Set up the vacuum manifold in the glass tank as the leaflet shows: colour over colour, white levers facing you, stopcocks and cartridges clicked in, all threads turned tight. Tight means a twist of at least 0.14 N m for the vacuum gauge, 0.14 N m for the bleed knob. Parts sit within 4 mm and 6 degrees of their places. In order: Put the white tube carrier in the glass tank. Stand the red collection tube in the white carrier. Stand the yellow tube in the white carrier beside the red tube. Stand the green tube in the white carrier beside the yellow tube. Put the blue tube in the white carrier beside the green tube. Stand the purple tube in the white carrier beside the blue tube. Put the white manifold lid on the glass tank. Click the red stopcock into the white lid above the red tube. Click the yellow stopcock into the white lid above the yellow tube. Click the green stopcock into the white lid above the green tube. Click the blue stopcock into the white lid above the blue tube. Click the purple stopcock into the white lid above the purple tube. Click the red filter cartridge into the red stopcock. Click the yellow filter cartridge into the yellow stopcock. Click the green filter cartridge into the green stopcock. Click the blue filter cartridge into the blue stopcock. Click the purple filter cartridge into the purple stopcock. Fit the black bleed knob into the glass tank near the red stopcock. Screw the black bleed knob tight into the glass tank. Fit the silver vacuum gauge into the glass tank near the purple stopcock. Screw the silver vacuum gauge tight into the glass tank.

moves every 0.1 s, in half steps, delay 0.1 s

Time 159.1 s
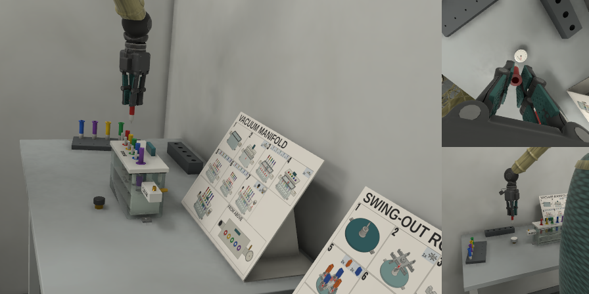C516 R439586649501600501580500440016e407454559

R515462375497544500500e466448414
R515462375497544500500e465452416
R512474384499540501500
R511490397499536501500
R509508428496526501500
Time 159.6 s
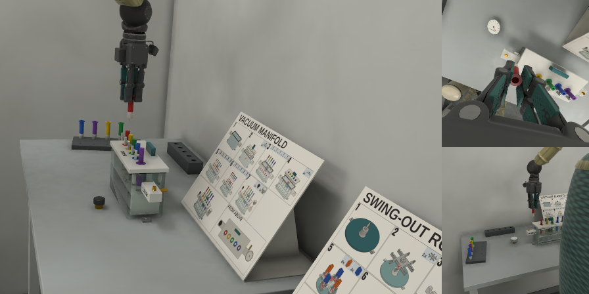C516 R442576616501600501550501414016e398440536

R505518457497516500500
R503514483
hold
hold
hold
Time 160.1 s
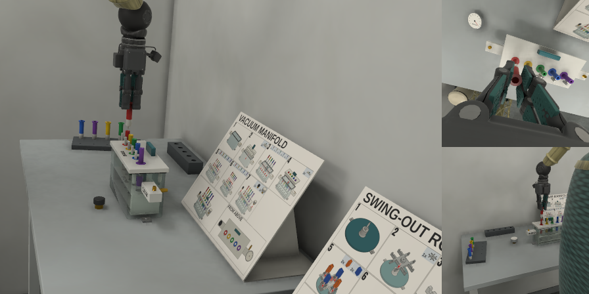C516 R444579605500600500538500408016e396438532

R500504500
R499510501499502501500
R497512500
R500512500
R500514500
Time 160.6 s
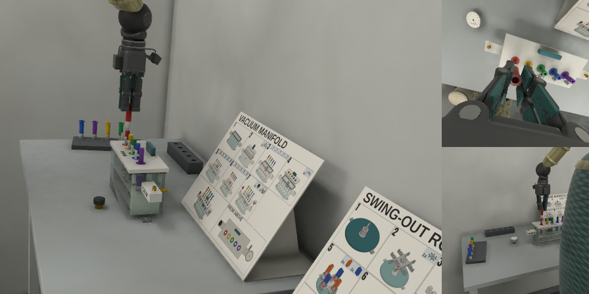C516 R444580605500600500538500407016e397439533

R500518500
R500522500
R500522500
R499518499
hold
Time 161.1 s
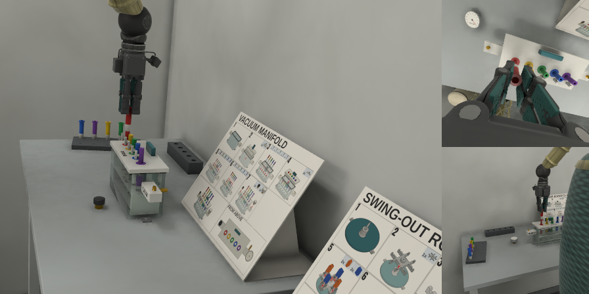C516 R444582605500600500538500407016e398439534

R500508500
R500500500e504502493
R500498500
hold
hold
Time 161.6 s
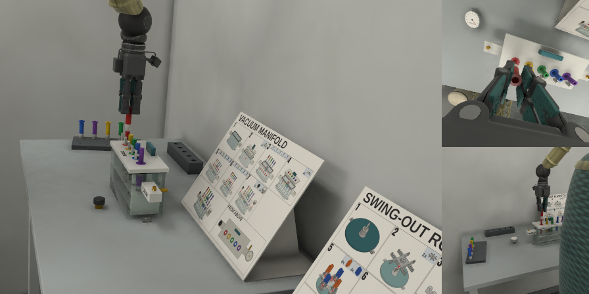C516 R444582605500600500538500407016e398439533

hold
hold
R500502500500500500510
R500502500500500500509
hold
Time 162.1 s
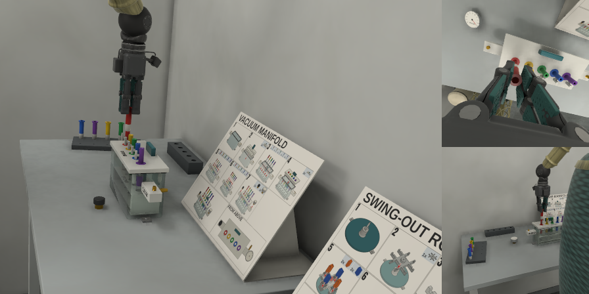C516 R444582605500600500538500407017e398439533

hold
hold
hold
R497482500
R497464503500498500500
R495452514500494500500
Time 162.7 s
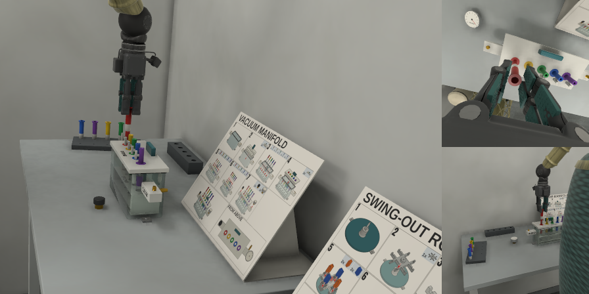C516 R444582605500600500538500407025e397439533

R488454533500488500505
R481482565500478500500
R472516592500466500500e521524556
R464538612500460500500e531536574
R462544619500458500500e531542586
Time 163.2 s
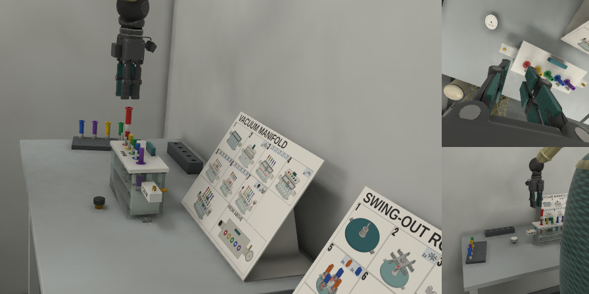C516 R439575618500600500553500415030e397439537

R461544621500456500500e530548590
R460546622503456500500e527552590
R461546621503456500500e523554589
R461546621503456500500e520560589
R460546622503456500500e516566590
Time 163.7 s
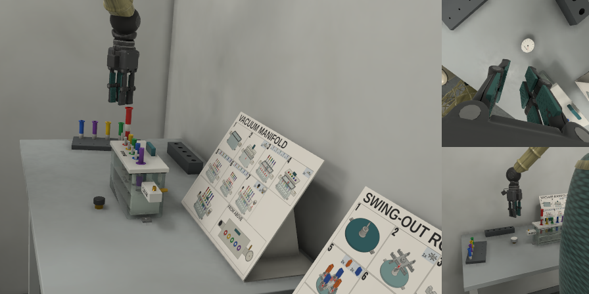C516 R429587650500600499582499443030e404452562

R460546622503454500500e513570590
R461546621503456500500e509572589
R461546624503456500500e504578590
R460546622501456499500e497580589
R461546621501456499500
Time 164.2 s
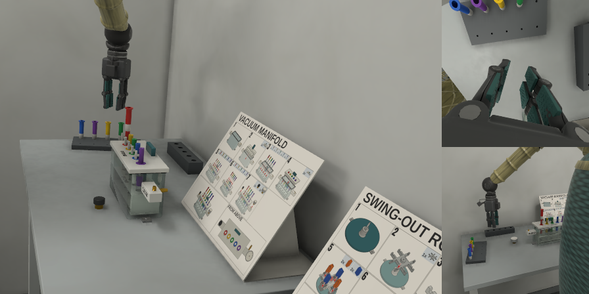C516 R418599684500600499598500482030e406471587

R464552612503458500500
R466558601503462500500
R477556573503474500500
R487546543503486500500
R495526517501494499500
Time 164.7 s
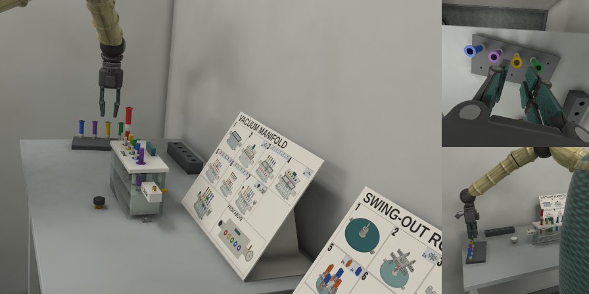C516 R409613711500600499599500517030e403494608

hold
R500500500
hold
R500502500
R500512500
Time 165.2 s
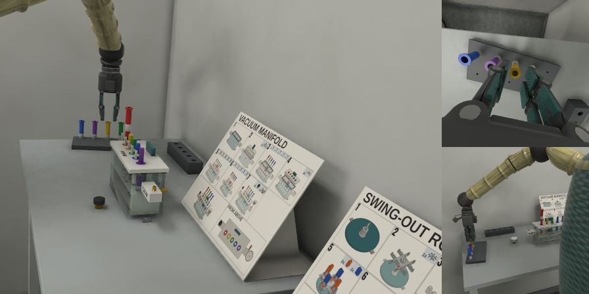C516 R408616714500600500598500519030e402497611

R499522501
R499526501501498501500e509520503
R500522500e508516500
R501514499e504510501
R500508500e500506503
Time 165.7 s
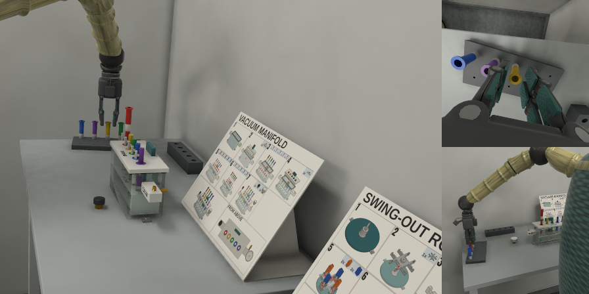C516 R408622714500600500598500520030e404501611

Re501504501
hold
hold
R499500499500500500470
hold
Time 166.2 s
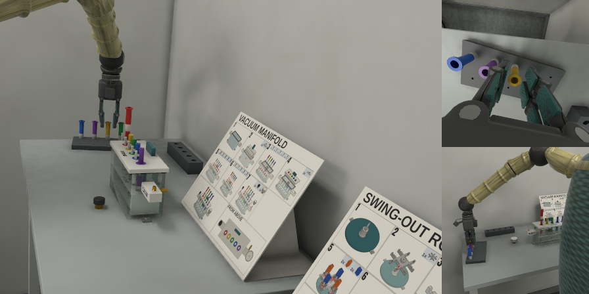C516 R408623714500600500598500520030e404502612

hold
hold
hold
hold
R500480500
R501458496500502500500
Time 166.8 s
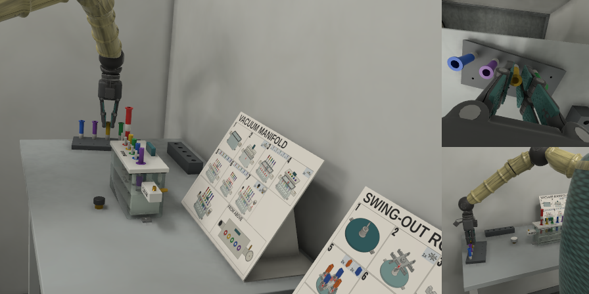C516 R408623714500600500598500520016e404502612

R508422477500510500500
R513396455500520500500e503414448
R524390429500532500500e506400428
R531406408500542500500e506400416
R536426390499548501500e505406411
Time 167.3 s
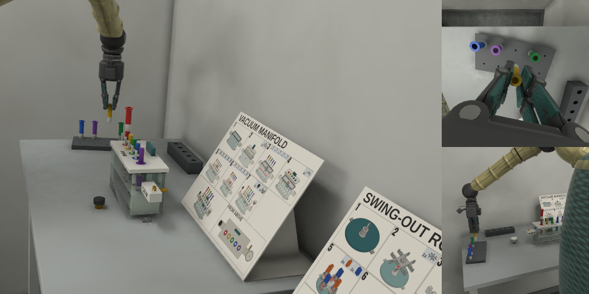C516 R411602705501600501600499506016e404483601

R540440380499554501500e501412409
R540448375499556501500e494418408
R542448373497556500500e490422407
R540448375496556501500
R542448373497556503500
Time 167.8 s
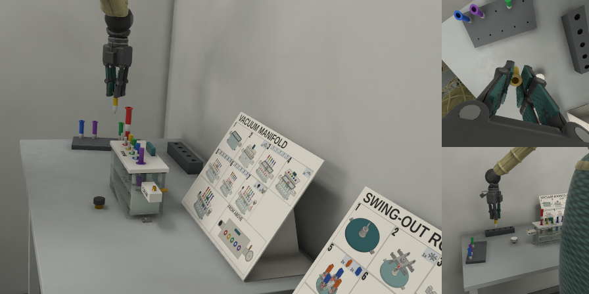C516 R422585673501600501591500458016e403459575

R542450373499556501500
R540450375497556500500
R542448376497556500500e467446413
R542448376497554500500e467450410
R543450375497542500500e471458406
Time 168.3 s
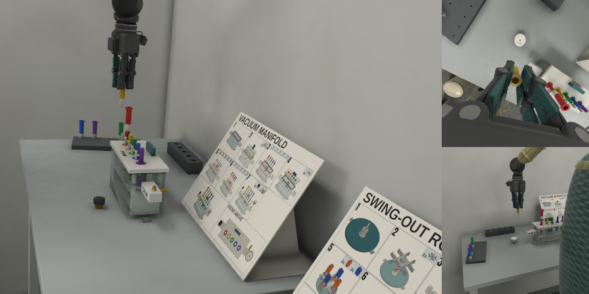C516 R433571639500600501558500418016e396442550

R543450375497528500500e477466400
R540452378
R538460381
R531494402
R524532426
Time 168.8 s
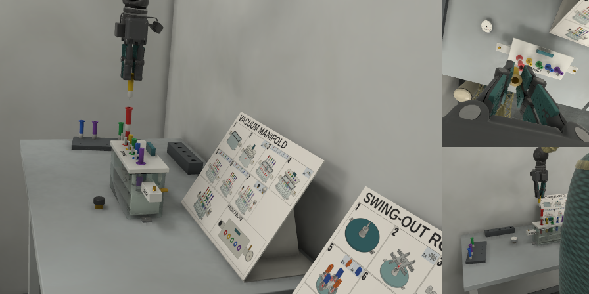C516 R444559606500600501539500408016e390433522

R516574460e531520497
R508598486500502500500e543528525
R501582499e533522532
R499552499e520514522
R496522499e509506511
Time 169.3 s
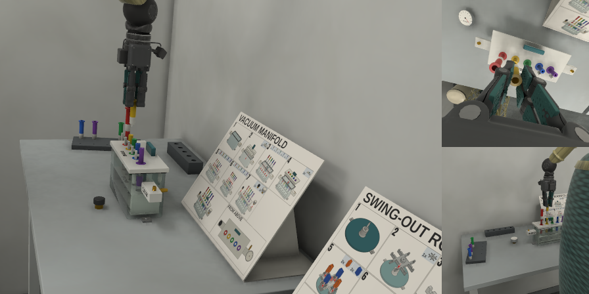C516 R448576596500600500538500407016e397438522

Re503502503
hold
hold
R500504500
R500506500
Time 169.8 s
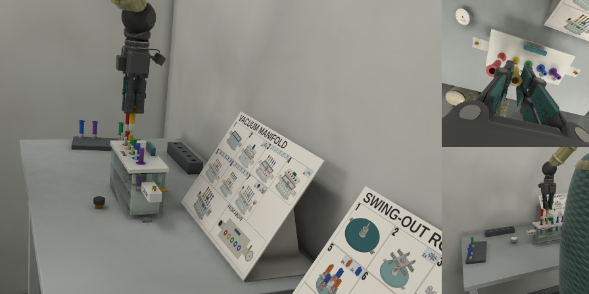C516 R448579596500600500538500407016e399439523

R500510500
R500512500
R499514501499500499500
R499518501
R500522500
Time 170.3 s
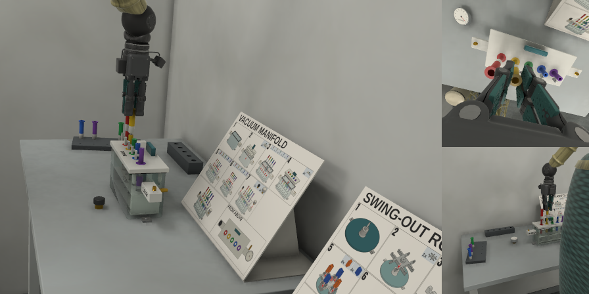C516 R448581596500600500538500407016e399439524

R500522500
R500518500
R500516500
R501508499
R501500499
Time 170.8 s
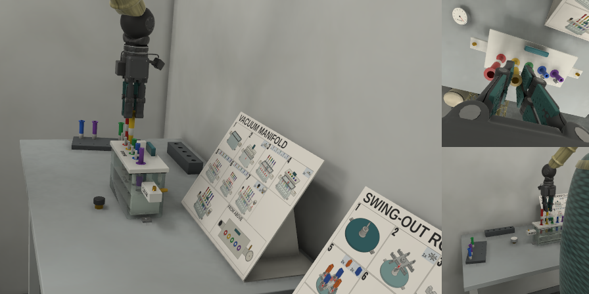C516 R447582596501600500538500407016e400440526

R500498500
R500498500
hold
hold
hold
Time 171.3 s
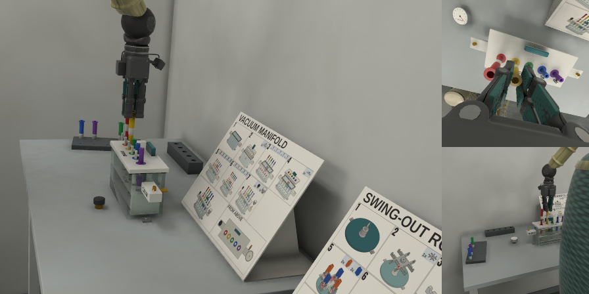C516 R448582596500600500538500407016e399440525

R500500500500500500510
R500500500500500500509
hold
hold
hold
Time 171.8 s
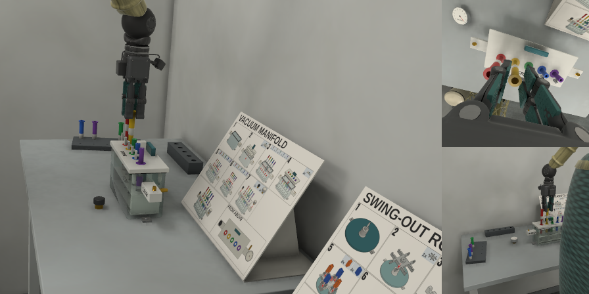C516 R448582596500600500538500407025e400440525

hold
R500484500
R499466501500498500500
R496452513500496500500e484490479
R492450528500490500505e488492489
